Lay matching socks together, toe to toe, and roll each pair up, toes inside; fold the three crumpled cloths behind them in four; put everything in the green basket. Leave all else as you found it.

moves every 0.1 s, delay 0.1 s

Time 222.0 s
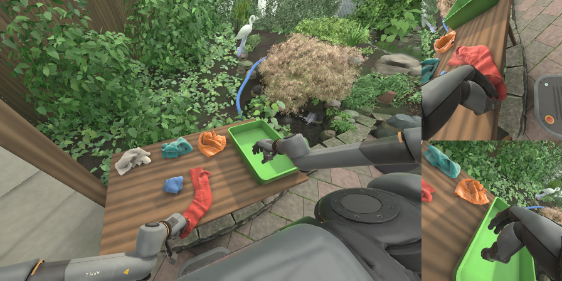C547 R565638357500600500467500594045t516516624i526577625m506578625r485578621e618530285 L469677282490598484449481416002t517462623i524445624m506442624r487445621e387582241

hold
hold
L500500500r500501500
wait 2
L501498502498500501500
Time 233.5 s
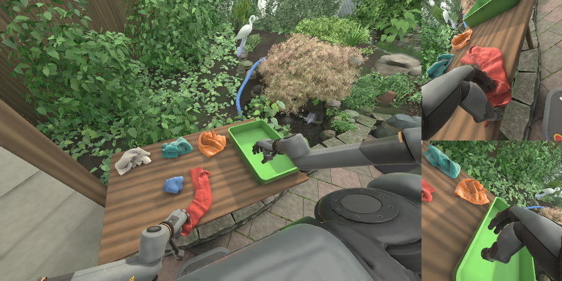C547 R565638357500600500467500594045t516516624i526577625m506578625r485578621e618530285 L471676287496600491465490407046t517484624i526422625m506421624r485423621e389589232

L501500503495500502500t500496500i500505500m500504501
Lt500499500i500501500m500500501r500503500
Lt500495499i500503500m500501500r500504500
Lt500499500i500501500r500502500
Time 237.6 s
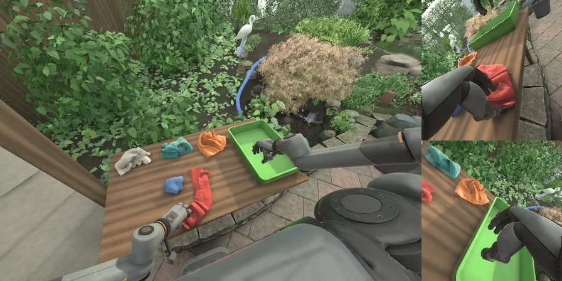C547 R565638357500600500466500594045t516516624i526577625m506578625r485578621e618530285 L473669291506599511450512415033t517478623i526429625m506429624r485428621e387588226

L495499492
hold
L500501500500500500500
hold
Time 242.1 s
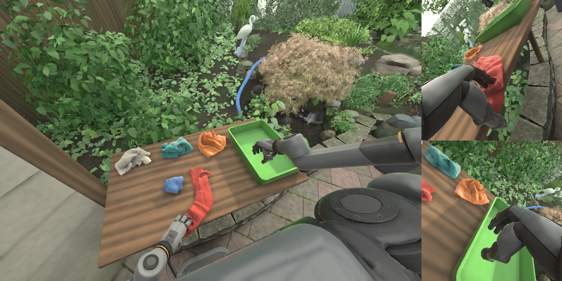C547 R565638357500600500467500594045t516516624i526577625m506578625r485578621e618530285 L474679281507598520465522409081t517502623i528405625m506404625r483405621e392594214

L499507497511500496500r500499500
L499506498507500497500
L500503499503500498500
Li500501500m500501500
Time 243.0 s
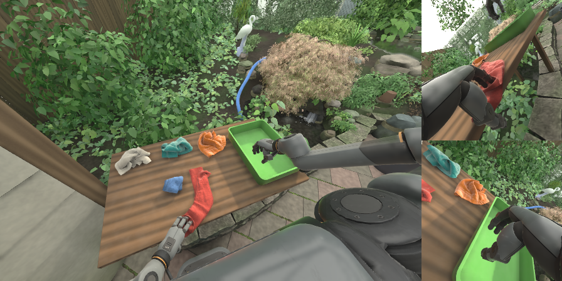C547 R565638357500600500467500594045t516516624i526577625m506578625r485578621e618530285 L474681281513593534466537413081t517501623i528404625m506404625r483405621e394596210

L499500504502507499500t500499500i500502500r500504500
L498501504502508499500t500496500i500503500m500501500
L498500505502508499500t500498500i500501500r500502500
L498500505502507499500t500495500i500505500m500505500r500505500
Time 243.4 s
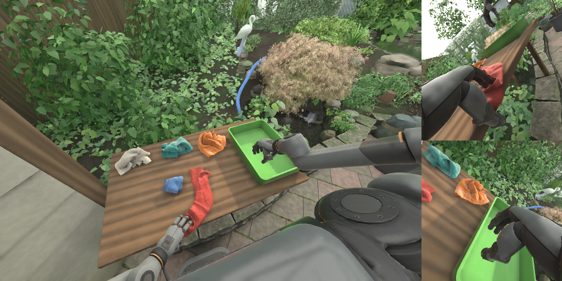C547 R565638357500600500467500594045t516516624i526577625m506578625r485578621e618530285 L473681283518591536458540419076t517498624i528406625m506404625r483409621e392593214

L499500503501505499500t500496500m500505500
L500500502499503500500t500495500i500505500m500505500r500505500
L500498502497502501500i500505500m500505500
L500497502495501503500t500497500i499505500m500505500r500502500
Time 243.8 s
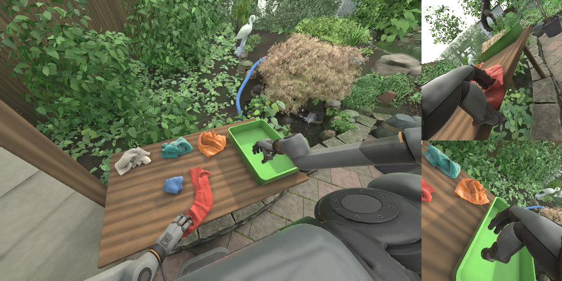C547 R565638357500600500467500594045t516516624i526577625m506578625r485578621e618530285 L473681284521591535453541422067t517493624i527410625m506409625r484414621e390591218

L500496502491500506500i500505500m500505500
L501494502489500507500t500498500i500504500m500505500r500502500
L502493502487500508500t500498500i500502500m500501500r500504500
L502495502486500508500t500493500i500504500m500502500
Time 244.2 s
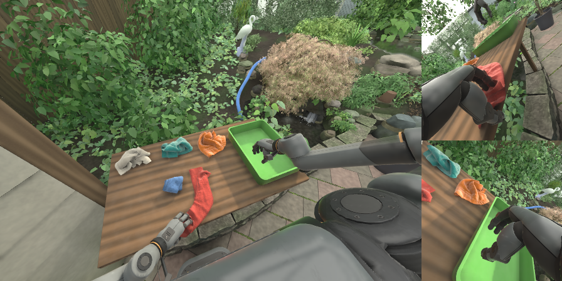C547 R565638357500600500467500594045t516516624i526577625m506578625r485578621e618530285 L473678285514596522449526418060t517491624i527415625m506414625r484416621e390591216

L501497502487500508500t500499500m500503500r500501500
L501497502488501508500t500497500m500502500r500503500
L501497502489502507500t499500500r500501500
L500498502490503507500t500498500i500505500m500505500r500503500
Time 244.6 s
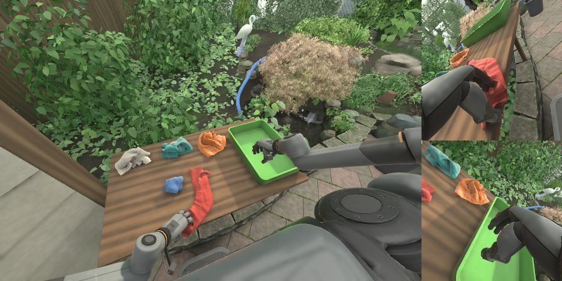C547 R565638357500600500467500594045t516516624i526577625m506578625r485578621e618530284 L474677285503600504446505416055t517487624i527417625m506416625r484419621e387587230

L501498503491504506500e501487533
L501499504492504505500t500496500m500505500r500503500
L501499504493504505500t499500500i500501500m500501500r500504500
L501500504493505505500t500496500i500502500m500501500r500504500
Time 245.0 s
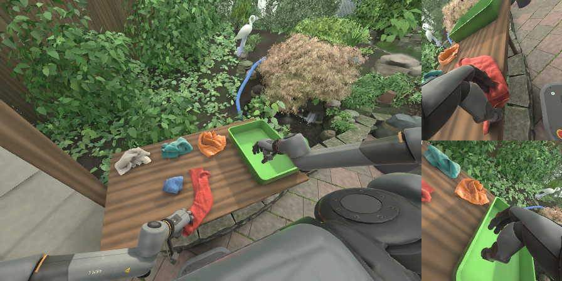C547 R565638357500600500467500594045t516516624i526577625m506578625r485578621e618530285 L474676286494600492442490419048t517485624i527420625m506421624r485422621e388582243

L501500504494505505500t500499500m500501500r500501500
L502501504495505504500t500496500i500505500m500505500r500505500
L502501504495505504500t500496500
L502501504496504504500t500496500i499505500m500504500r500505500
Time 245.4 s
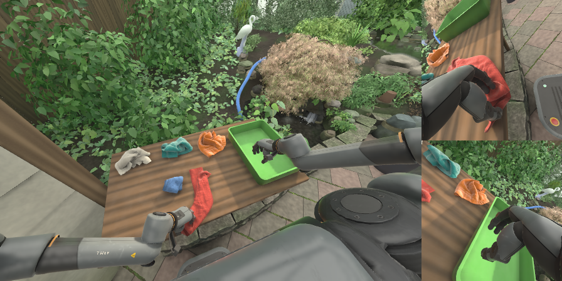C547 R565638357500600500467500594045t516516624i526577625m506578625r485578621e618530285 L474675288487598485436480425042t517482624i526423624m506424624r485426621e390578253

L502502503497504503500t500496500i500504500m500504500r500504500
L501502503498504501500t500496500i500504500m500504500r500505500
L501502502501503499500t500496500i500504501m500504501
L501502502503502497500t500496500i500504501m500504501r500505500
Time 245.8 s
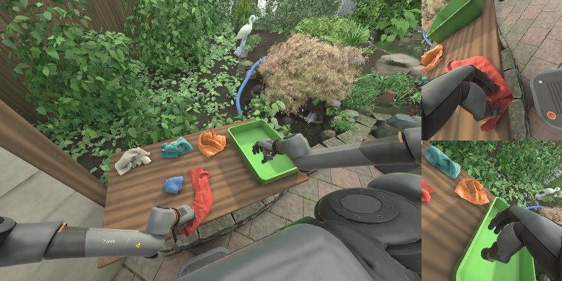C547 R565638357500600500467500594045t516516624i526577625m506578625r485578621e617530285 L475675289483597483432476430032t517478624i526428624m506430624r486432621e392575259

L501503502505501495500t500495500i500504500m500504500
L500503501505501495500t500495500i499506500m500505500r500504500e495505488
L500503501505501495500t500495500i499505500m500505500r500503500
L500503501504501496500t500495500i500505500
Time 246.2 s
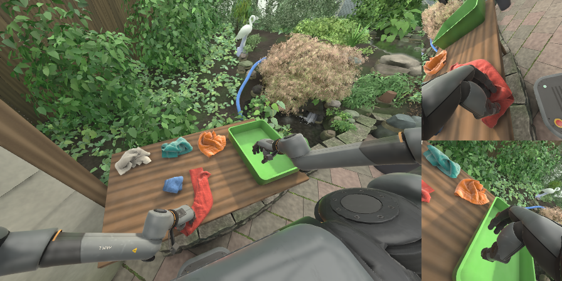C547 R565638357500600500467500594045t516516624i526577625m506578625r485578621e618530285 L476676290489599490429485431021t517472624i525434625m506436624r486437621e391576256

Lt500497499i500501499m500501500r500504500
Lt500493498i500504499m500501499r500505500
Lt500499500i500501500m500499500r500501500
Lt500496499i500503500m500501500r500503500
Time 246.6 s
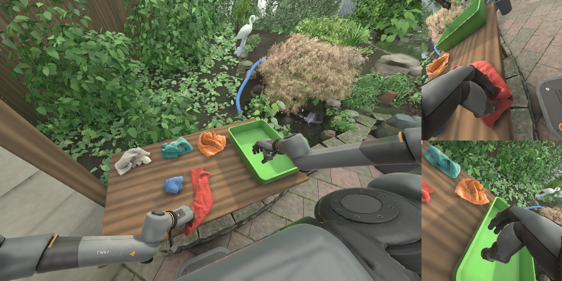C547 R565638357500600500467500594045t516516624i526577625m506578625r485578621e618530285 L476676290492599492429489431012t517467623i525438624m506439624r486441621e390578253

L500501500499500501500t500496499i500503499m500501500
L500500501495499505500t500498499i500501499m500501500r500501500
L501499502491499509500t500503500i500497500m500497500r500495500
L502497502488499511500t500508501i501494501m500494501r499491500
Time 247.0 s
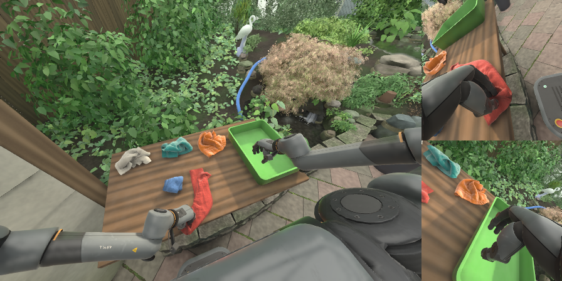C547 R565638357500600500467500594045t516516624i526577625m506578625r485578621e618530285 L476676290487598487430482431008t517464622i525440623m506440624r486443621e391576256

L502497501487498512500
L502497500488498512500t500508501i501492501m500492501r499493500
L501497500490498511500t500504501
L501498499492498507500t500506501i501490501m500491501r500495500e516491519
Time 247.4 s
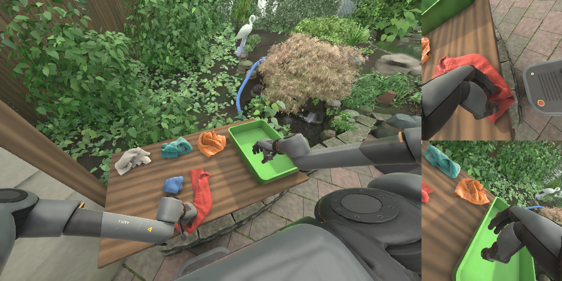C547 R565638357500600500467500594045t516516624i526577625m506578625r485578621e618530284 L475674289470591470437458435024t517473623i525433624m506433624r486433621e399570270

L500499498495498504500t500502500i501493500m500494500r500498500
L499500497498498502500t500505500i501491500m500492500r500495500
L499501496501498500500t500502500i501494500m500495500r500498500
L498501495502498498500t500506500i501491500m500492500r500494500
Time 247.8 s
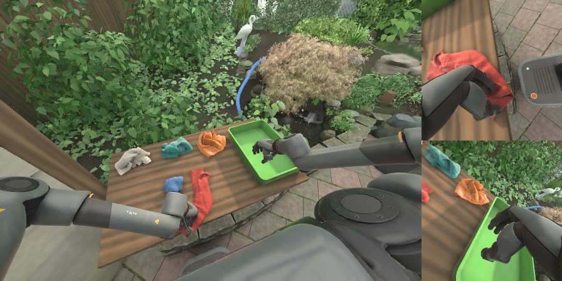C547 R565638357500600500467500594045t516516624i526577625m506578625r485578621e618530285 L475674289466587464441451436035t517477624i526427624m506426624r485429621e403568276

L498501494502497497500t500504500r500497500
L498502493502497497500t500506500i501490500m500492500r499494500
L499503492503498497500i501492501r500497500
L498503492503498497500t500505500i501490501m500492501r500495500
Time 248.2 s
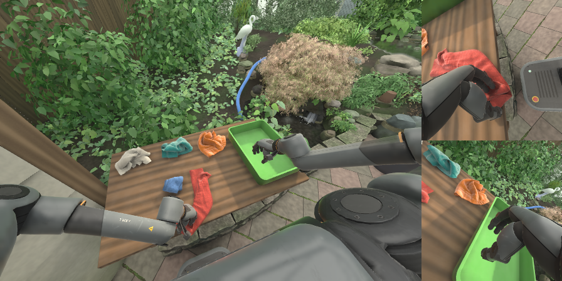C547 R565638357500600500467500594045t516516624i526577625m506578625r485578621e618530285 L474673287471590466442456432046t517483624i526421624m506420624r485423621e400569272

L498503491504498497500
L497504490504498497500t500505500i501490500m500493501r500495500
L498504490504498496500m500494500
L498505490504498496500t500505500i501490499m500493500r500495500
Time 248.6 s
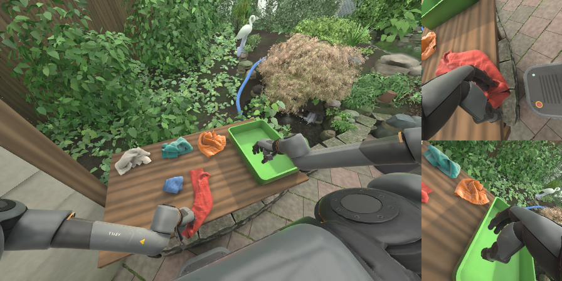C547 R565638357500600500467500594045t516516624i526577625m506578625r485578621e618530285 L474673284476593472442463427057t517488624i527415625m506414625r484418621e395571266

L497505490504498496500t500504500
L498504491504498496500t500505500i501491499m500494500r500496500
L498504491505498496500t500504500i501492500m500495500r500496500
L498504492505498496500t500504500i501493500m500495500r500496500
